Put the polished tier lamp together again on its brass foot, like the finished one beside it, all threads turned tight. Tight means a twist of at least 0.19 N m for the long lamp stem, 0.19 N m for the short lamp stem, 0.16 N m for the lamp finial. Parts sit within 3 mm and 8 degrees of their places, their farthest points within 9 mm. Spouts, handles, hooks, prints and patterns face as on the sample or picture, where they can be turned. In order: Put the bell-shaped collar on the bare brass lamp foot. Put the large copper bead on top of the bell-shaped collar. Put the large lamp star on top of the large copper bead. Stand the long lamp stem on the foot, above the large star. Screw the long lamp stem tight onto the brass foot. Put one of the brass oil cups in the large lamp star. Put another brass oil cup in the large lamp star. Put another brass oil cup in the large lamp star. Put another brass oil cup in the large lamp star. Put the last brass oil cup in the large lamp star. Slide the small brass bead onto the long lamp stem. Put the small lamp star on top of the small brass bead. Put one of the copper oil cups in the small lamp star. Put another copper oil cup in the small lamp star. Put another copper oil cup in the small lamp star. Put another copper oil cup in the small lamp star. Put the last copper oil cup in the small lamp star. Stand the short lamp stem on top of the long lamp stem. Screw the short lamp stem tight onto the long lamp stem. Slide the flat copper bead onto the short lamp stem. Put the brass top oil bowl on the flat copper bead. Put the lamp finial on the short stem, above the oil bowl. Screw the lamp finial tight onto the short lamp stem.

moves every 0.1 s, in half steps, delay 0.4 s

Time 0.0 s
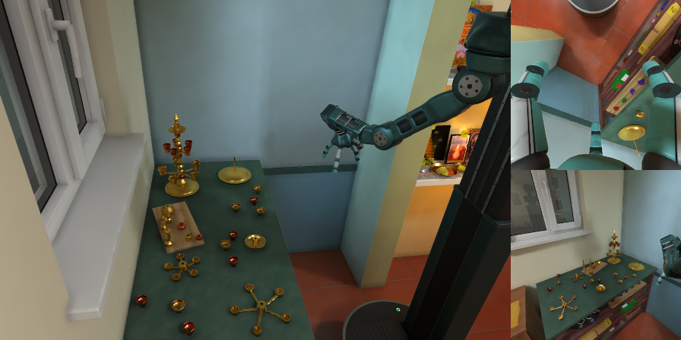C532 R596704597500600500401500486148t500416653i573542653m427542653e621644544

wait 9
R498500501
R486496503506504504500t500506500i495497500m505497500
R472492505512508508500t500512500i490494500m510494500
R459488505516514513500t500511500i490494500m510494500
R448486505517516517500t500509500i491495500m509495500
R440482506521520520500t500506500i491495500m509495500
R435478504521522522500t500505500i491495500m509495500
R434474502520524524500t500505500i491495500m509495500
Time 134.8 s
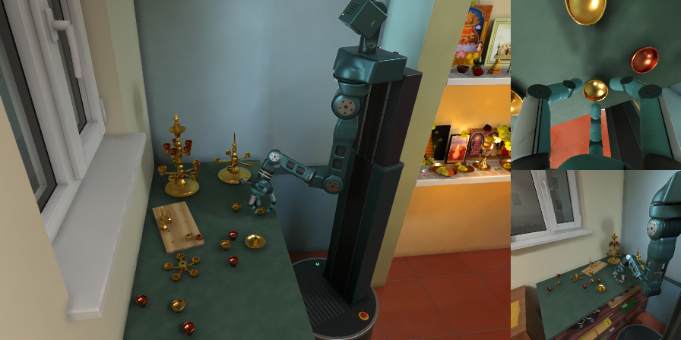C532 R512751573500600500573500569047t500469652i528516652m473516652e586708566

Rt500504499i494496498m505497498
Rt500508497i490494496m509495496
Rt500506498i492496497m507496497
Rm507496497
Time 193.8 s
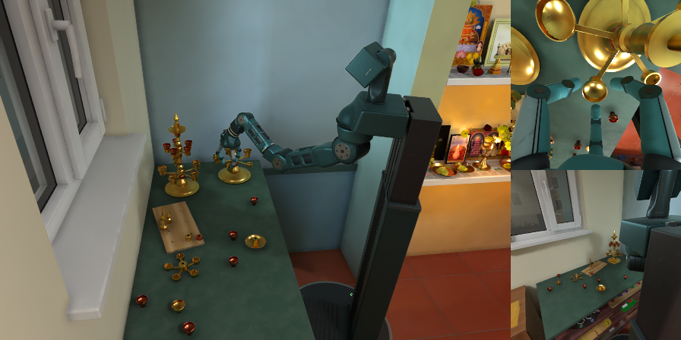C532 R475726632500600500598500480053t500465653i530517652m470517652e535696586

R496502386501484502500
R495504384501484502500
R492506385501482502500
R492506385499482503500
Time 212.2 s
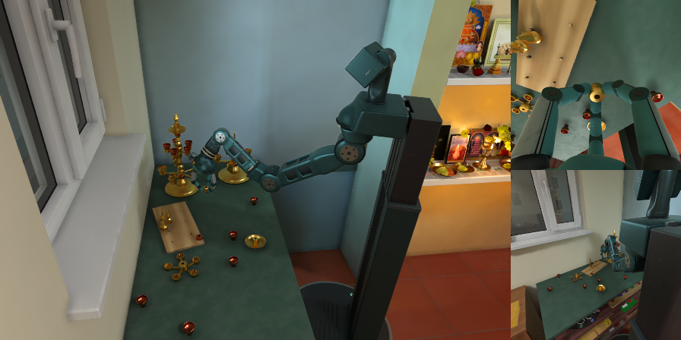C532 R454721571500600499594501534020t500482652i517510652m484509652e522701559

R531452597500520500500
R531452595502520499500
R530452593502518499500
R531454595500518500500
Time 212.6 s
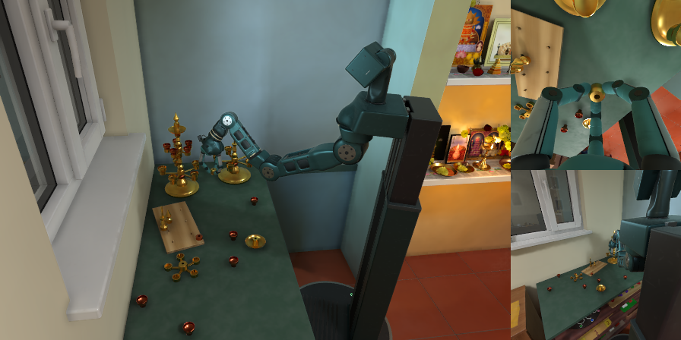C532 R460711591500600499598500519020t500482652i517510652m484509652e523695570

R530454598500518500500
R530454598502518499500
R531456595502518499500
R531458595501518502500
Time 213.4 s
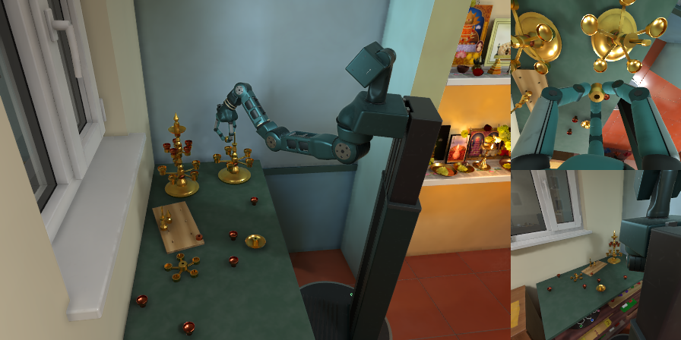C532 R472692632500600499600499492020t500482652i517510652m484509652e528672593

R508510525501504502500
R501518508
R498514501
R499506498502500499500
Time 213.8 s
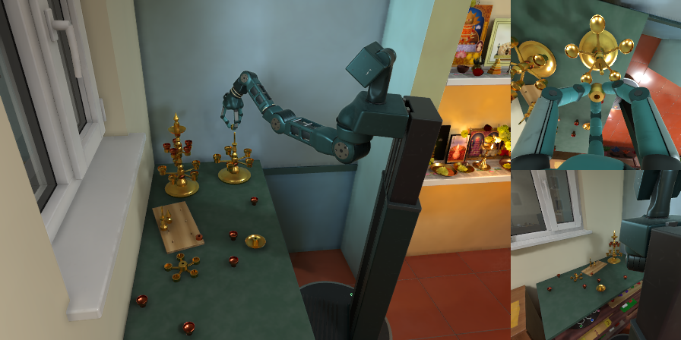C532 R478686650500600499598499481020t500482652i517510652m484509652e533657601

hold
hold
hold
hold
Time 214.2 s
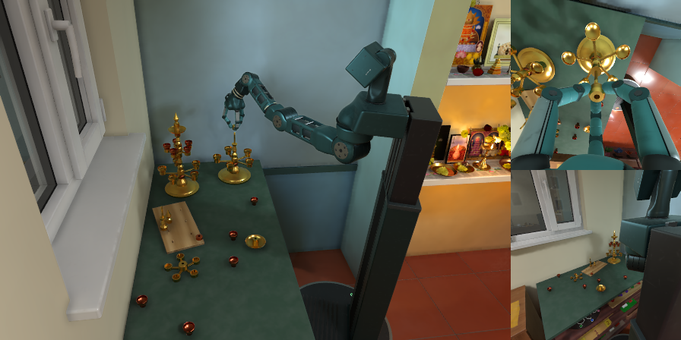C532 R479689653500600499598500480020t500482652i517510652m484509652e534656602

R498508501497500499500
R498516501496500500500
R498516501496500500500
R498512501
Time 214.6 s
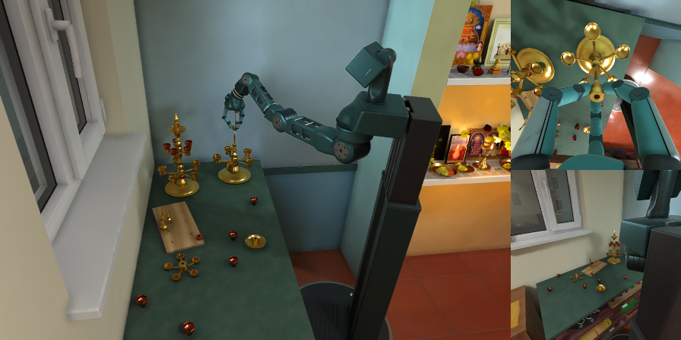C532 R479689653500600500598500480020t500482652i517510652m484509652e534657602

R499508498
R499510498
hold
hold
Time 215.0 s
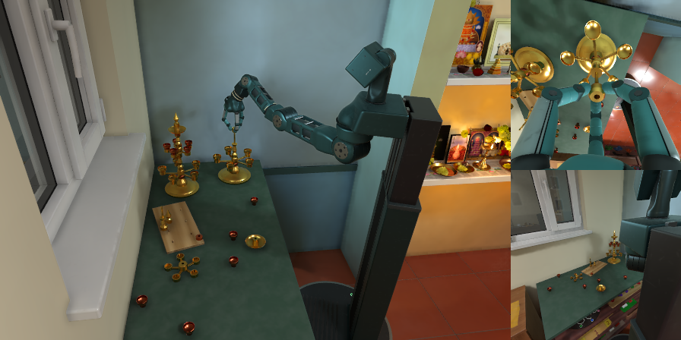C532 R478692653501600498598499479020t500482652i517510652m484509652e534656602

hold
hold
hold
hold
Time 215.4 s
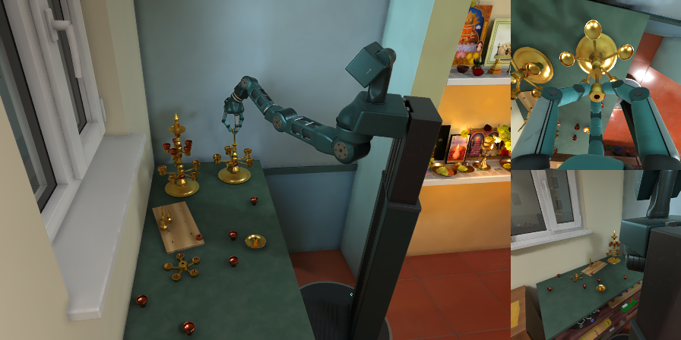C532 R478693653501600498598499480020t500482652i517510652m484509652e534657602

hold
R502498499
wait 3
R502516499
R500536500
R500554500
R500570500t500509496i488493494m512493494
R500556500t500503499i496497498m504498498
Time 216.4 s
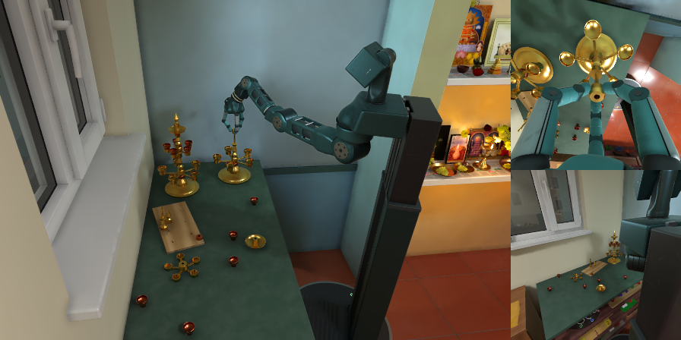C532 R478693653500600498598499479020t500482652i517510652m484509652e534657602

R502534499t500499500i501500500m499500500
R501512497m499501500
Rt500499500i501501500m499501500
Rt500498500i502501500m498501500
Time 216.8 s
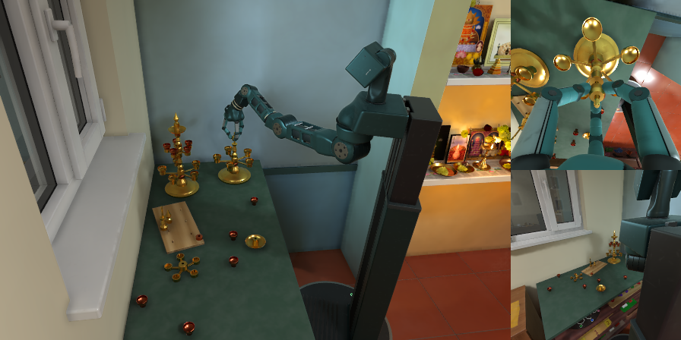C532 R478705653501600497598499480021t500482652i517510652m484509652e535664601

Rt500495500i504502500m495503500
Rt500495500i504502500
Rt500496500
Rt500498500m498501500
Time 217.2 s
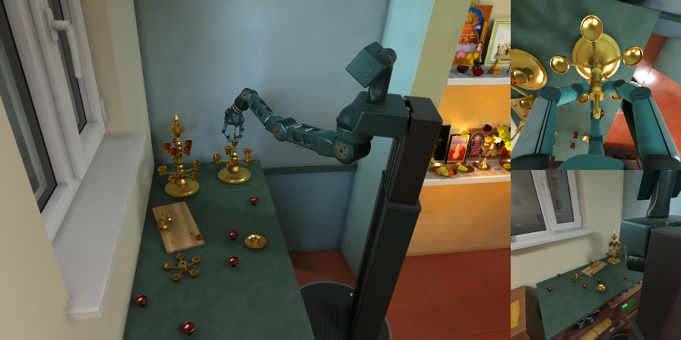C532 R478707653500600498598499479025t500480652i519511652m483510652e535667601

hold
hold
hold
R500480500t500495500i504502500m496502500
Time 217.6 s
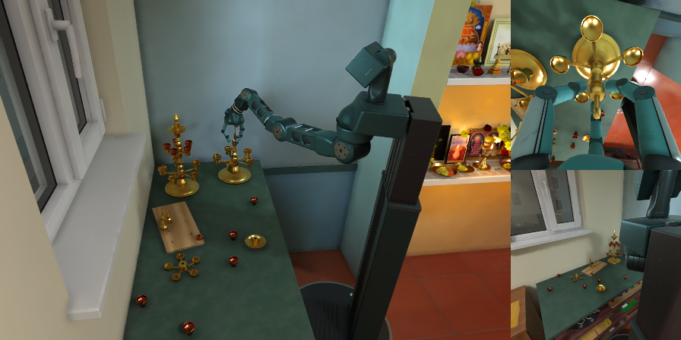C532 R478707653500600498598499480035t500474652i523513652m478513652e535667601

R500458500
R500430500
R500416496m498501500
R497418482500498500500
R492436462500494500500
R483460436500490500500
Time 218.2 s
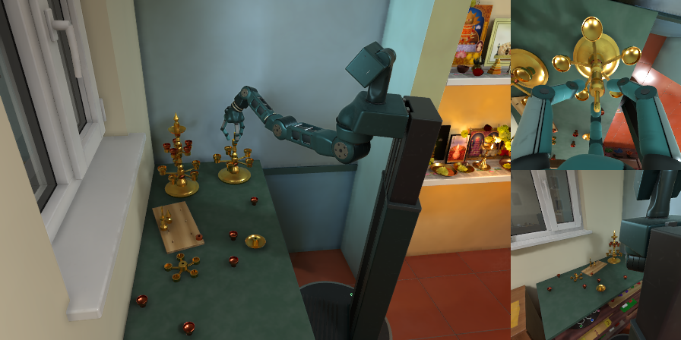C532 R478703653500600498598499480042t500471652i525515652m475514652e535665601

R478482412499486498500
R474500394499484498500
R472510389500482500500
R473518386500480500500
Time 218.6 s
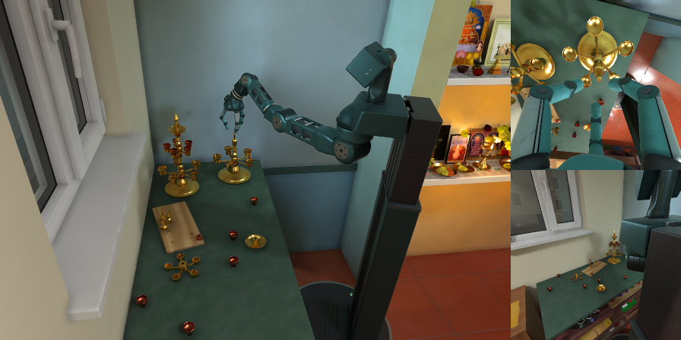C532 R478688649500600498598499481045t500469652i527515652m473515652e533657601

R473522388499480498500
R474526390497480499500
R472530391497478499500
R473532392500478500500
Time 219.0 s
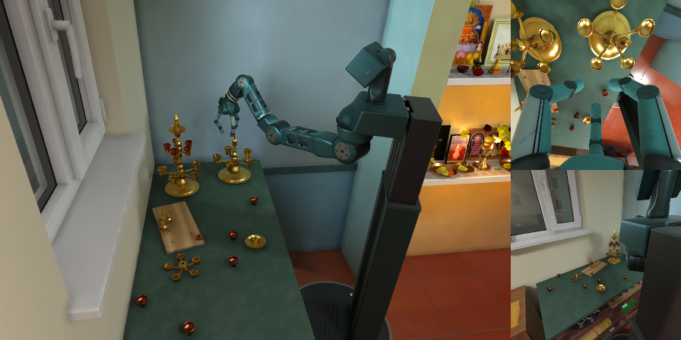C532 R473686629500600499600500492045t500469652i527515652m473515652e527670593

R473534392500478500500
R475534392498478501500
R475536392498478501500
R474538394500478500500
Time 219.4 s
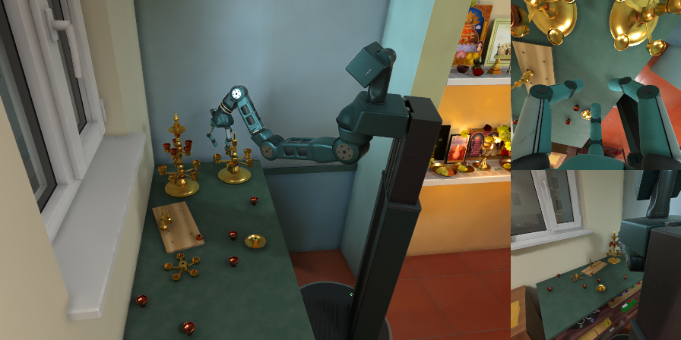C532 R467691606501600499600499508045t500469652i527515652m473515652e522681581

R474538394500478500500
R474538394500478500500
R474540394500478500500
R474540394500478500500
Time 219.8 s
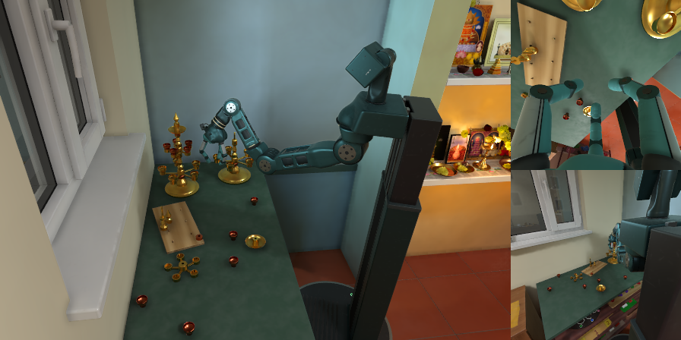C532 R462698583500600499597500523045t500469652i527515652m473515652e519690568

R476542395498478501500
R476542395498478501500
R475544396500478500500
R475544396500478500500
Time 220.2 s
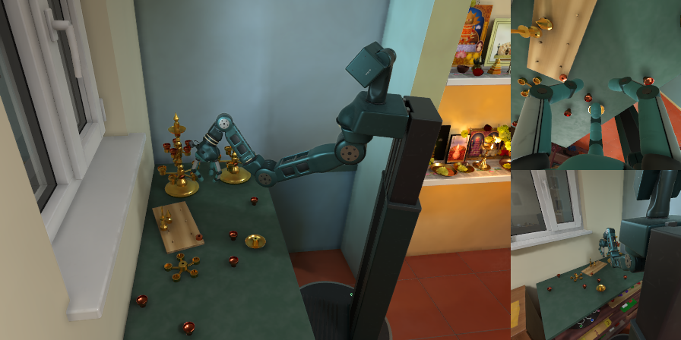C532 R457707560501600500592499539045t500469652i527515652m473515652e517696555

R475546396499478503500
R475546396499480503500
R475546398499482503500
R475546398500482500500
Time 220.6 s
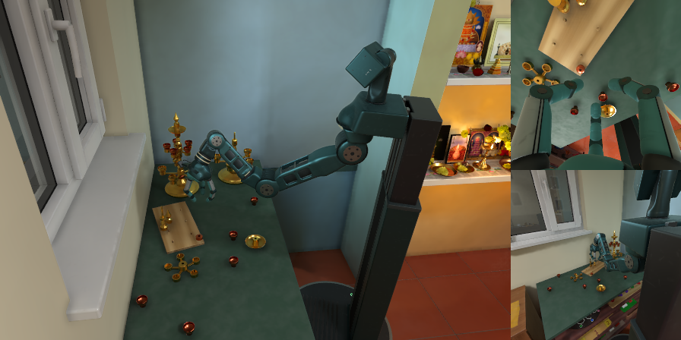C532 R452716538501600500585499553045t500469652i527515652m473515652e517699543

R476548400500482500500
R477550404499482503500
R478550412499484503500
R482546432499488503500
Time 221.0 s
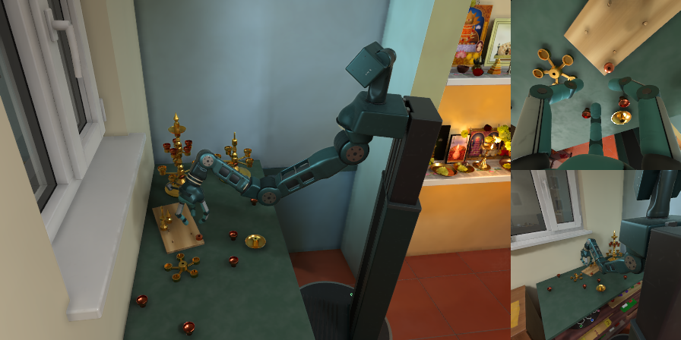C532 R447726516501600500576500565045t500469652i527515652m473515652e517700531

R488542453499492503500
R493536477
R497528493
R500516500
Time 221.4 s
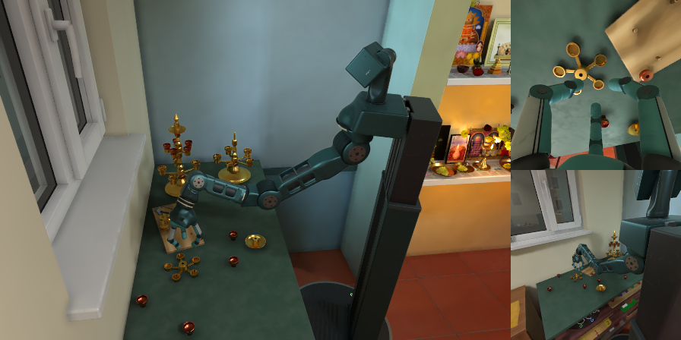C532 R442736496501600500567499574045t500469652i527515652m473515652e516696521

R501506502
hold
hold
hold
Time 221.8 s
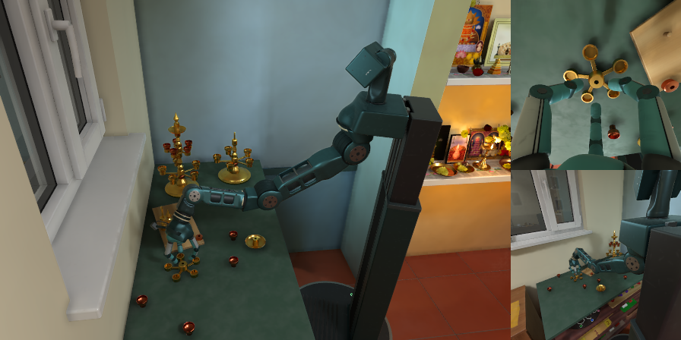C532 R440744489500600500564500577045t500469652i527515652m473515652e515694518

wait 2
R501514502
R501528502
R501536502
R500536500t500502500i498499500m502499500
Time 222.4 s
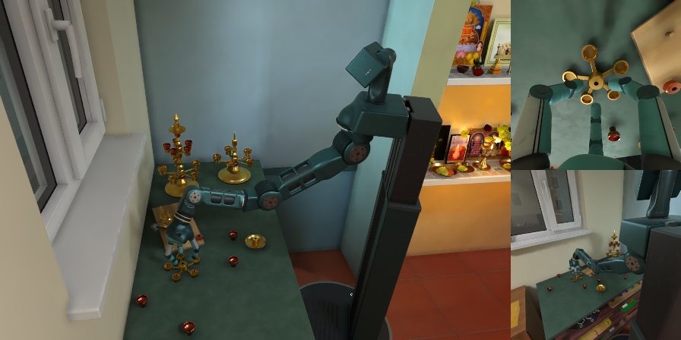C532 R440745490500600500564500577045t500469652i527515652m473515652e516695518

R500532500t500508500i493496500m507496500
R500524500t500502500i498499500m502499500
R500512500500500500500t500506498i491495497m509495497
Rt500503500i497498500m503498500
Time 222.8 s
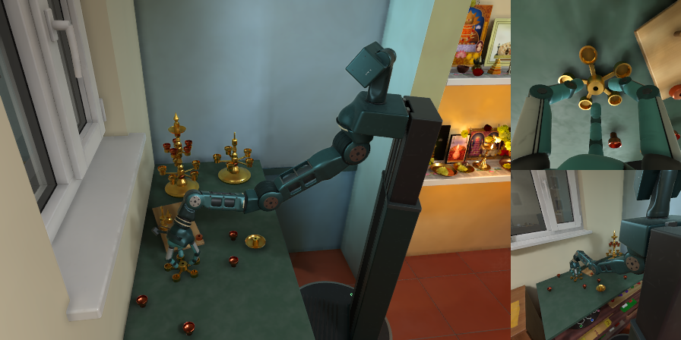C532 R440750490500600500564500577045t500469652i527515652m473515652e516696519

Ri496498500m503498500
R500500500t500499500i500500501m500500501
Rt500506497i492495496m508495496
Rt500512494i484491491m516491491
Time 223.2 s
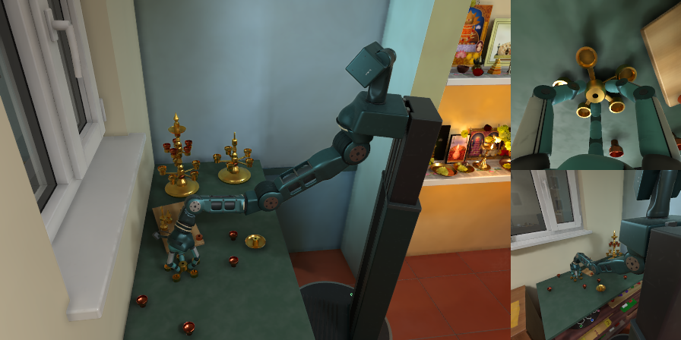C532 R441755490500600500564500577032t500475652i521512651m480512651e516696519

Rt500515493i482489489m518490489
Rt500514494i483490490m517490490
R500496500i483490491m516491492
R502484506
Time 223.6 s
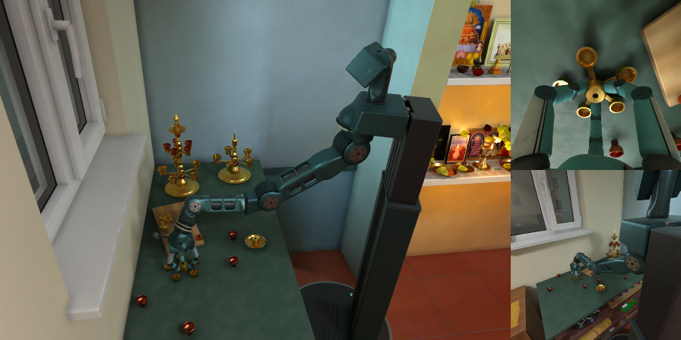C532 R441755490500600500564500577029t500476652i519511652m481511651e516696519

R505470513500502500500
R512456536500506500500
R525448559500510500500
R534446581500514500500
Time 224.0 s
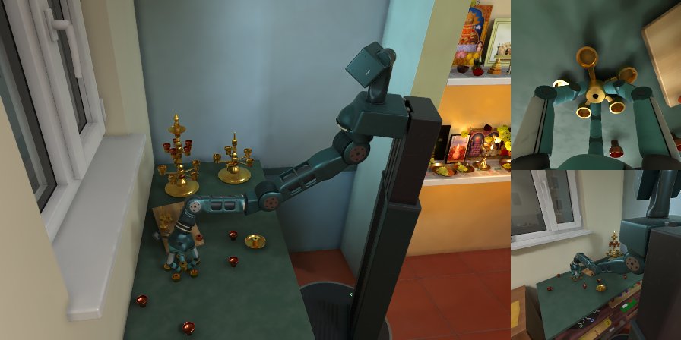C532 R441755490500600500564500577027t500477651i519511651m482510651e516696519

R539444590500516500500
R540446596500518500500
R538446597500518500500
R537448599499518498500
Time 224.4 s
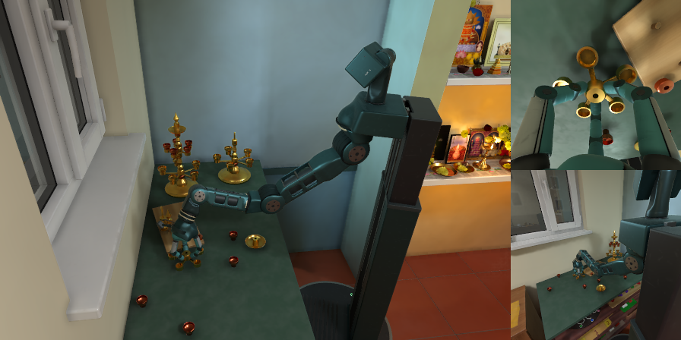C532 R444747499500600500568500573027t500477651i519511651m482510651e519701522

R537448599501520497500
R535450600502522499500
R533450601500522500500
R533450601500522500500
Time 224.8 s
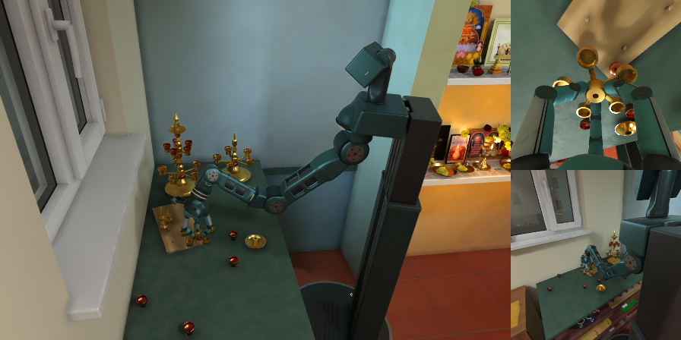C532 R452737519500600500577501564027t500477651i519511651m482510651e524709531

R531450602502522499500
R531452602501524497500
R529452602499524498500
R527452601500524500500
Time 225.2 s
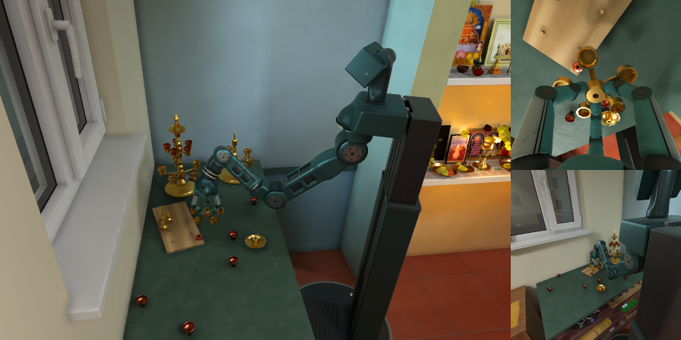C532 R459727540500600499586501552027t500477651i519511651m482510651e526710542

R527452603502524499500
R527452601502524499500
R525452602500524500500
R523452603500522500500
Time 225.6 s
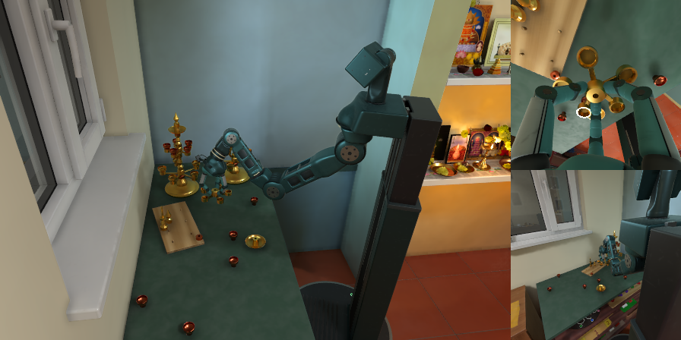C532 R465718561500600499593500536027t500477651i519511651m482510651e525708553

R524452605500522500500m517491491
R521454603502522499500
R521454603502522499500
R518454602503522501500
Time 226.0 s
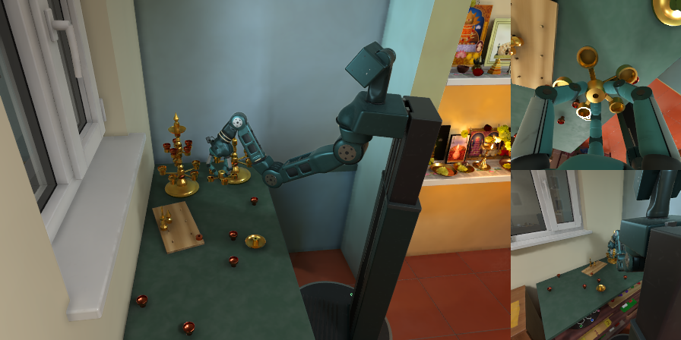C532 R470709583500600499598500519027t500477651i519511651m482510651e525702565

R517454605501522502500
R517454605500520500500
R515454606502518499500
R513456604503518501500
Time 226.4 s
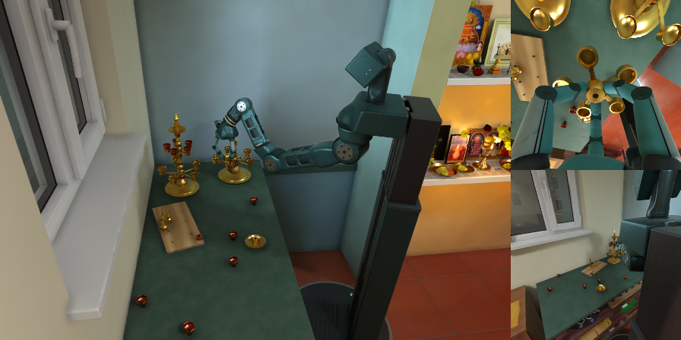C532 R474700605501600499600499503027t500477651i519511651m482510651e526693578

R513458604503516501500
R513460600501516502500
R510464593501514502500
R507478572503510501500
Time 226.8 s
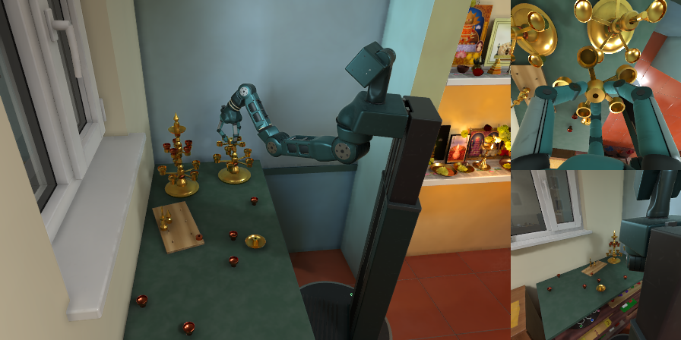C532 R477692627501600499599499489027t500477651i519511651m482510651e529680591

R503492552503506501500
R499508526503504501500
R498514507
R499512496
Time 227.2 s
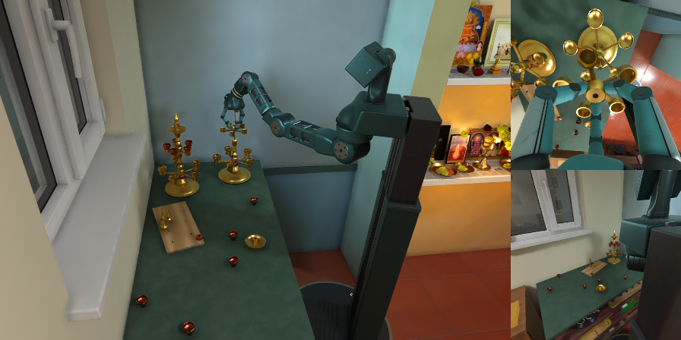C532 R479685648501600498598499478027t500477651i519511651m482510651e533662600

hold
R501494497
Rt500512495i482489490m517491491
hold
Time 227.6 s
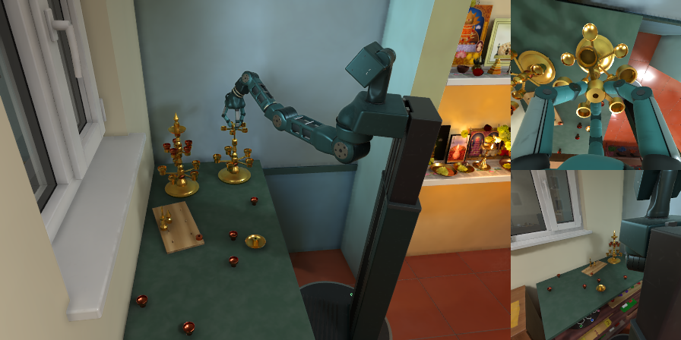C532 R479688653500600499597499476027t500477651i519511651m482510651e534655602

hold
R499504498500498500500
R499512498500496500500
R501512497
R501506497
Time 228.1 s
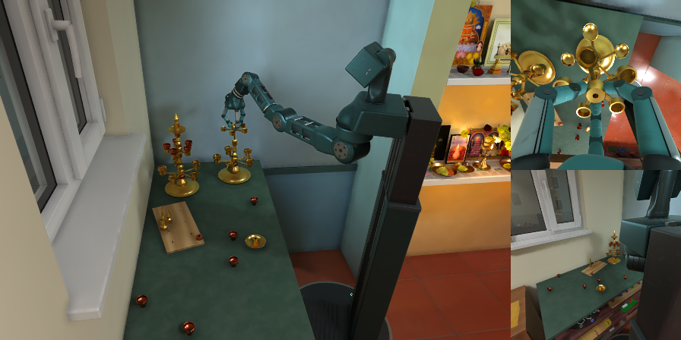C532 R479688653500600500597500476027t500477651i519511651m482510651e534657602

R502504499
R501504497
R501502497
hold
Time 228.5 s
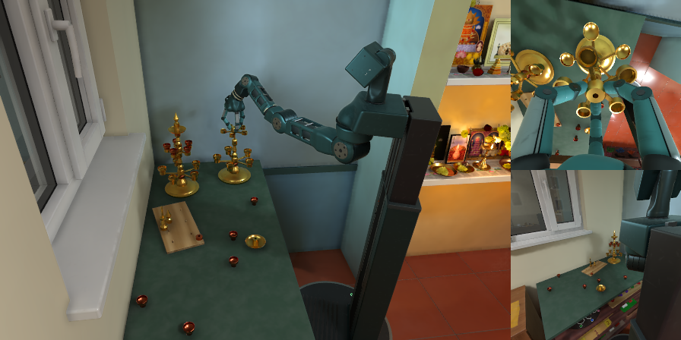C532 R479691653500600500597500477027t500477651i519511651m482510651e534658602

R502494499
hold
hold
hold
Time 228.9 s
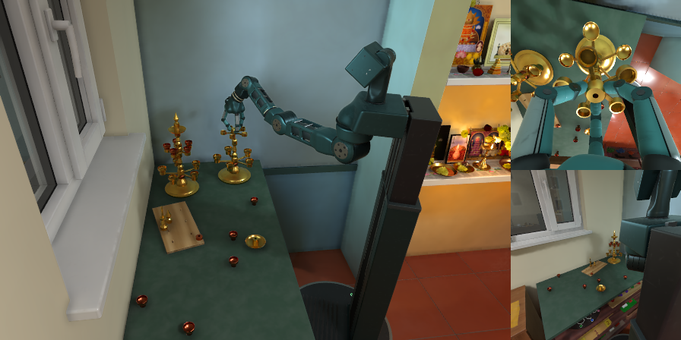C532 R479693653500600500597500477027t500477651i519511651m482510651e534660602

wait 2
R501506497
R501516497
R501526497
R502532499501500502500t500509497i487491493m513493494
R502528499t500503499i495497498m505498498
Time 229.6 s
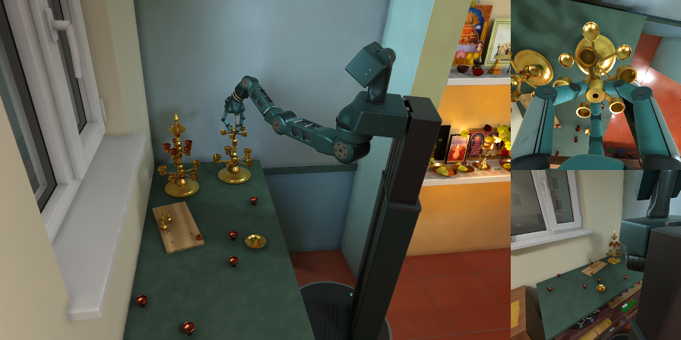C532 R479693653500600500597500477027t500477651i519511651m482510651e534660602

R502516499t500499500i501500500m499500500
Ri501501500
R501500497t500498500i501501500m499501500
Rt500498500i502501500m498501500
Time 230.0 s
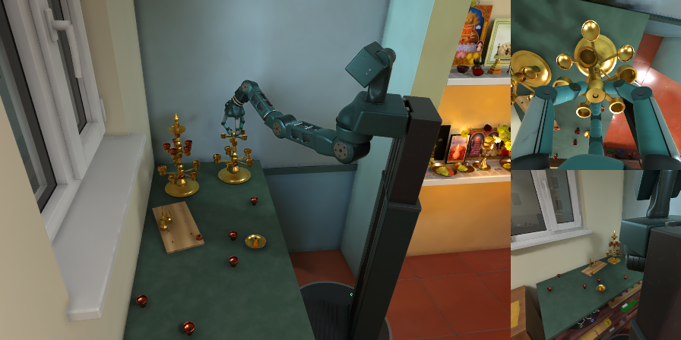C532 R479698653500600500597500478027t500476651i519511651m482510651e535665601

Rt500497500i503502500m497502500
hold
Ri503502500m496502500
Rt500498500i503502500m496502500
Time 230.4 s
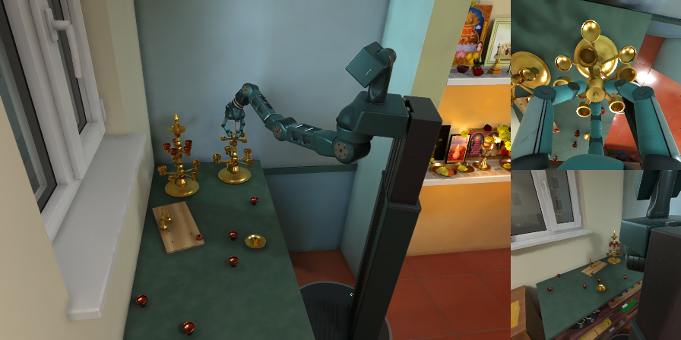C532 R479700653499600500597501477032t500474652i521512652m481511652e535667601

Rm496502501
hold
hold
R500482500
